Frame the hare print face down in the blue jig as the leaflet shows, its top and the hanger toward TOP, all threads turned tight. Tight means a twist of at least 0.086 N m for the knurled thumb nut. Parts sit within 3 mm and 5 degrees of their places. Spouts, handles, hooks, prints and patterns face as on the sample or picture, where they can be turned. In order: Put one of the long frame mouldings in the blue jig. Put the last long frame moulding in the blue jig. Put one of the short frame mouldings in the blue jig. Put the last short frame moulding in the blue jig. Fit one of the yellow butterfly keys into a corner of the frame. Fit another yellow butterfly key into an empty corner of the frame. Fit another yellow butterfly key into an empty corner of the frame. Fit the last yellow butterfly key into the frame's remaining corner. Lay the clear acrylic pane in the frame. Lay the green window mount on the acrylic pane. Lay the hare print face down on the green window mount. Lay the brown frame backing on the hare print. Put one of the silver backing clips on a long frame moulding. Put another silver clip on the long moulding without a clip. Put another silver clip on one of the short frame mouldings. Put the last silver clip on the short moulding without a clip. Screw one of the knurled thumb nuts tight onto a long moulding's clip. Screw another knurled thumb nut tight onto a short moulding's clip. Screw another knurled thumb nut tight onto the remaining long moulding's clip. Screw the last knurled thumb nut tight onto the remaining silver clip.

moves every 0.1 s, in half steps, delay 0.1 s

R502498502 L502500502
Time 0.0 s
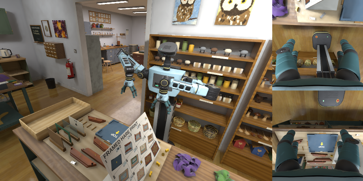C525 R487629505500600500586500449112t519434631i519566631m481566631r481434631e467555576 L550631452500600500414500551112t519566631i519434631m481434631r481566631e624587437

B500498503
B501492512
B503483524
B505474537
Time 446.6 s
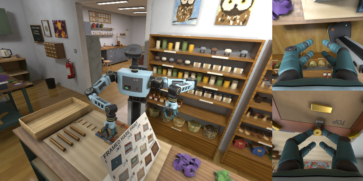C525 R454682429492598481592500461022t519481631i519519631m481513629r481486629e407628496 L567645448500600500418500558022t518519631i519481631m481481631r481519631e620598503

R500494502500486500500
R504488499500462500500m500502501
R508484499500428500500
R514488500500394498500m500501500
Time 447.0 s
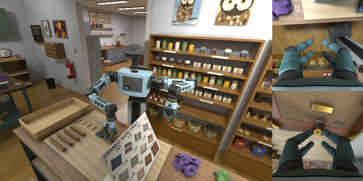C525 R455681429493598481595500468022t519481631i519519631m481518631r481482631e406627496 L567645448500600500419500558022t518519631i519481631m481481631r481519631e620598503

R517494504498370498500r500499500
R517498508498358498500
R516498512498352500500
R514498514500352500500
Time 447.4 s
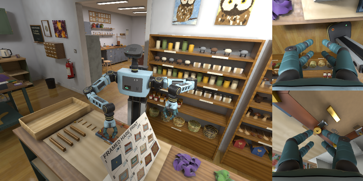C525 R458680429507598481595500532022t519481631i519519631m481519631r481481631e403626497 L567645448500600500419500558022t518519631i519481631m481481631r481519631e620598503

R512498516500352500500
R509498519500352500500
R505498520500350500500
R501498522500350498500
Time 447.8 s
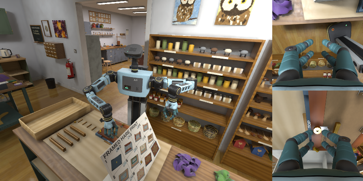C525 R460680432519598492540500592022t519481631i519519631m481519631r481481631e403624497 L567645447500600500419500558022t518519631i519481631m481481631r481519631e620598503

R497498523500350498500
R493498521500352498500
R489500520498352500500
R486500516500352500500
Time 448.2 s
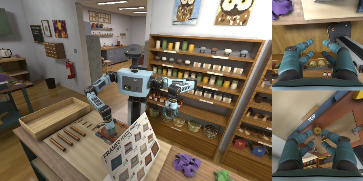C525 R460680435519598509458499591022t519481631i519519631m481519631r481481631e407622494 L567645448500600500419500558022t518519631i519481631m481481631r481519631e620598503

R482498515500352500500
R481498511500352500500
R479498507500352500500
R478498501498352500500
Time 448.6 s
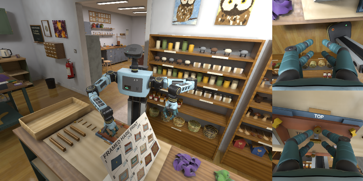C525 R458680438506598520404500529022t519481631i519519631m481519631r481481631e412620490 L567645447500600500419500558022t518519631i519481631m481481631r481519631e620598503

R480498499500350500500
R481498494500350500500
R483500490500352500500
R486504486500352500500
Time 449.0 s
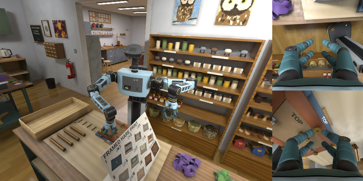C525 R454680437489598518415500448022t519481631i519519631m481519631r481481631e414617489 L567645448500600500419500558022t518519631i519481631m481481631r481519631e620598503

R490506487500364500500
R494508489500382500500
R497506492500416500500
R497502496500452500500
